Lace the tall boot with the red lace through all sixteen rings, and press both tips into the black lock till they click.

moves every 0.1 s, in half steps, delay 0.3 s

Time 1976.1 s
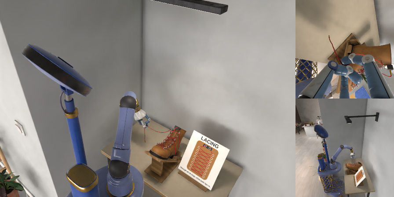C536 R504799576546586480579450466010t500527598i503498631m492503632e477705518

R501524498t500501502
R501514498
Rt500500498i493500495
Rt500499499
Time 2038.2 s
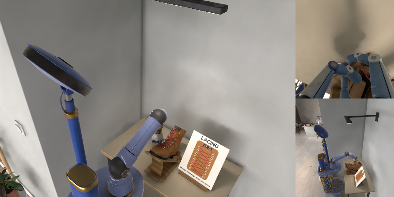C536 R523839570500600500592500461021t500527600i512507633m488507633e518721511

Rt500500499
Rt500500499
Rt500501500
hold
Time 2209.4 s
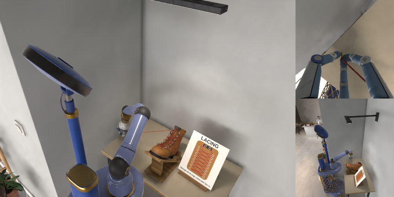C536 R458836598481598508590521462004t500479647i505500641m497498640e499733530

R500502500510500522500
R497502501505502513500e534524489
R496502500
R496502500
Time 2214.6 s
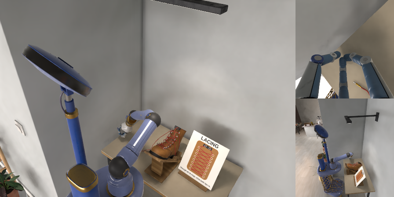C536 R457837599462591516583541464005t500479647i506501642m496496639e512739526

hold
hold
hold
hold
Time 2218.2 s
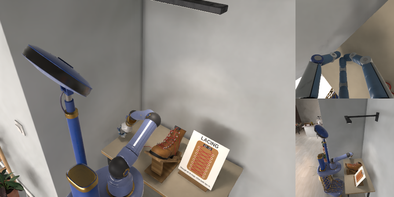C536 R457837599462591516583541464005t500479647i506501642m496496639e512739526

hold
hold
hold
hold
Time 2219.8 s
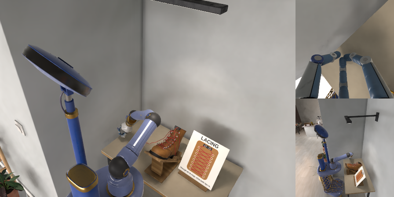C536 R457837599462591516583541464005t500479647i506501642m496496639e512739526

hold
hold
hold
hold
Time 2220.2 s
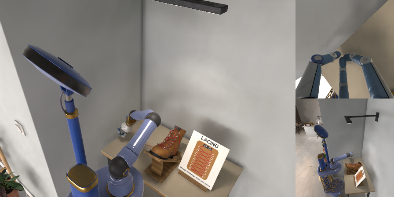C536 R457837599462591516583541464005t500479647i506501642m496496639e512739526

hold
hold
hold
hold
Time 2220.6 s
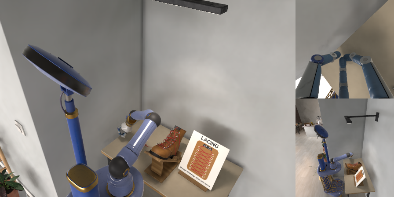C536 R457837599462591516583541464005t500479647i506501642m496496639e512739526

hold
hold
hold
hold
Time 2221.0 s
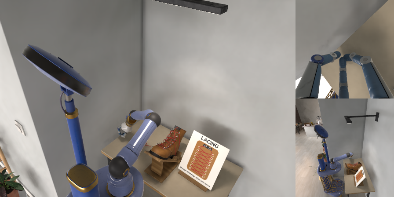C536 R457837599462591516583541464005t500479647i506501642m496496639e512739526

hold
hold
hold
hold
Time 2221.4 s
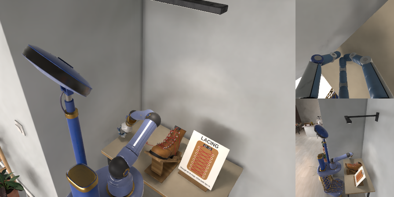C536 R457837599462591516583541464005t500479647i506501642m496496639e512739526

hold
hold
hold
hold
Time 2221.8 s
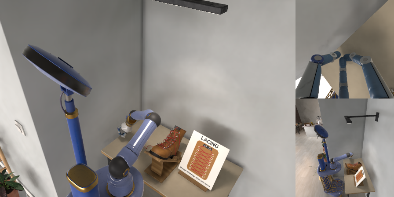C536 R457837599462591516583541464005t500479647i506501642m496496639e512739526

hold
hold
hold
hold
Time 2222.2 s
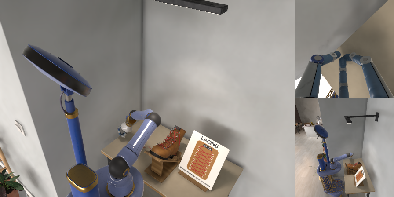C536 R457837599462591516583541464005t500479647i506501642m496496639e512739526

hold
hold
Rt500494499i506505503m495509505
Rt500488503i504504502m498507502
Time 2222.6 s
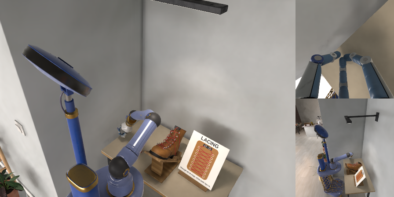C536 R457837599462591516583541464005t500479647i506501642m496496639e512739526

Rt500488503i505504502m497507503
Rt500488502i505504501m496504501
Rt500488502i505504502m495504502
Rt500488501i505504501m495503501
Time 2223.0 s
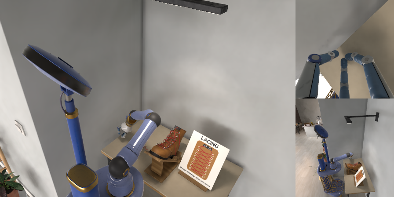C536 R457837599462591516583541464018t500468649i511506644m494503642e512739526

Rt500488501i506503502m495503502
Rt500487500i506503501m494503502
Rt500487500i506503501m494503502
Rt500487499i506503501m495503501
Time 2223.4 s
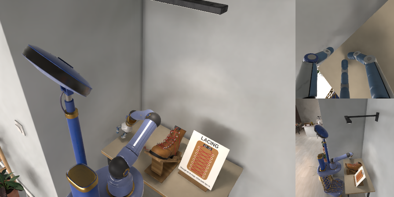C536 R457837599462591516583541464034t500455650i516509645m489506644e512739526

Rt500487499i506503501m495503501
Rt500487498i506503501m495503501
Rt500487498i506503501m494503501
R505494498500500496500t500490497i506503500m494503501
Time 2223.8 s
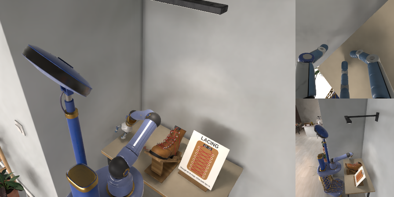C536 R457837599462591516583541464055t500439650i523513647m483510646e512739526

R516486494497498488500i505503500m494504501
R529476489492498479500i505504500m494504501
R540468483488498473500i506504500m495504500
R546462481486498467500i506504500m494503500
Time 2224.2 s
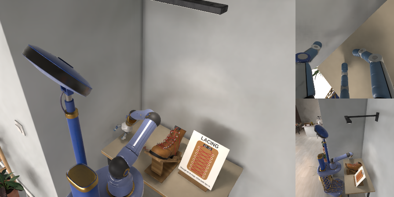C536 R459836598465593515585538464073t500426647i529516647m476513647e511737525

R548460480485498465500i506503500m494503500
R548462480485498465500i506503500m494503500
R548466480485498465500i506503499m494504500
R554470478485498465500i505503499m494504500
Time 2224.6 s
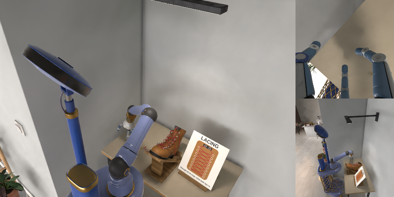C536 R470828593489599505592512462085t500425646i536521647m469518647e504727525

R560472474487498466500m494504500
R566478470487498466500m494503500
R572484467486498467500i501501500m495503499
R573490465486498467500
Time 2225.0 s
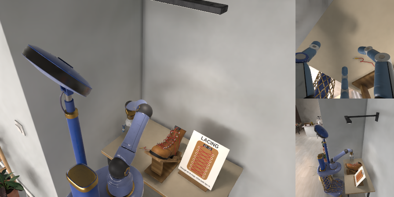C536 R482822588513599496592486463095t500425646i542524646m462522647e498721524

R575492466486498467500
R575492466486498467500
R575492466488498468500m499500500
R568492467489498471500
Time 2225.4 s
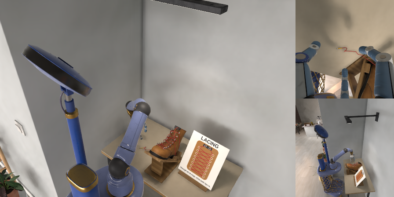C536 R496820581533594488587465466098t500425646i542524646m459524646e495718523

R552494473491500476500
R533496484494500484500
R517498492
hold
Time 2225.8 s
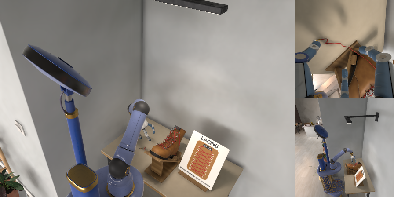C536 R512818574551584481578445470098t500425646i542524646m458524646e494717523

hold
hold
hold
hold
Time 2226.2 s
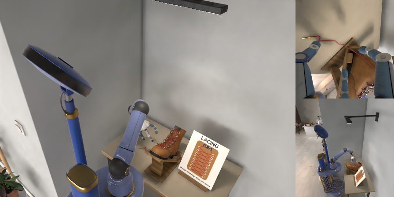C536 R513818573553582480577443471099t500425646i542524646m458524646e494717523

hold
hold
R500500500
hold
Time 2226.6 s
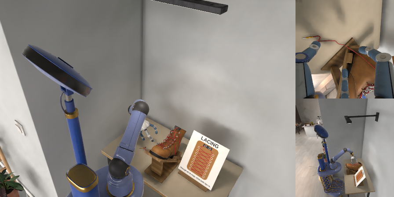C536 R513818573553582480577443471099t500425646i542524646m458524646e494717523

hold
hold
hold
hold
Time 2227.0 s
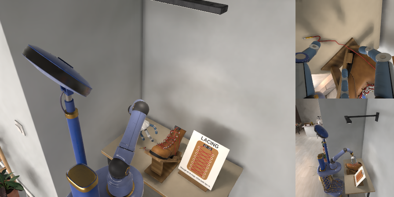C536 R513818573553582480577443471099t500425646i542524646m458524646e494717523

hold
hold
R493506501499494506500t500508500i499499500m502499500
R488512501501488513500t500519500i494496497m507497497
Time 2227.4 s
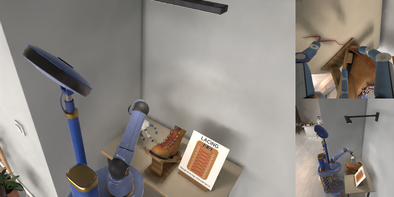C536 R513818573553582480577443471099t500425646i542524646m458524646e494717523

R488512501501486518500t500522500i490494491m511494491
R488512503503486519500t500518500i489494490m511494489
R486514502503486519500t500513500i489494489m511494489
R486514502501486518500t500509500i490494494m510494494
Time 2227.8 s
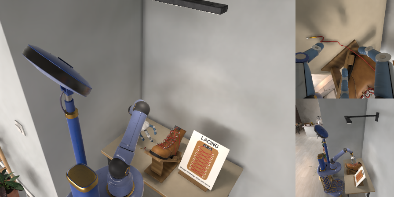C536 R511820574548586484583450477079t500441647i537521643m464521643e496716522

R488512503501486518500t500511494i490494496m509494497
R486514502503484519500t500512490i492495499m509495499
R488514501503484519500t500512487i490494499m509495499
R488514501503486519500t500512491i495497500m505497500
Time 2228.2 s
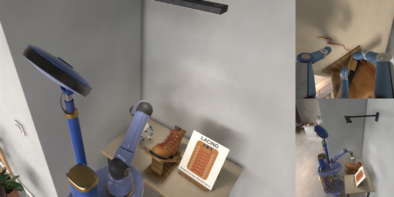C536 R508823575538592489591461486049t500456646i524514633m477514633e500716519

R489516500501486518500t500509495i495498500m504497500
R489516500502488516500t500508499i497499500
R491516500501492512500t500506500i498499500
R489516500500494509500t500505500
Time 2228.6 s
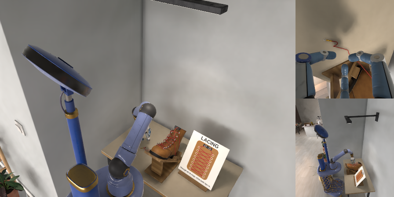C536 R505826575527596494596473496027t500472633i516509633m484509633e505717517

R492516499500494509500t500506500
R493514497500494509500t500506500
R493514497501494507500t500503500
R493516497501494507500t500502498i497498498m504498498
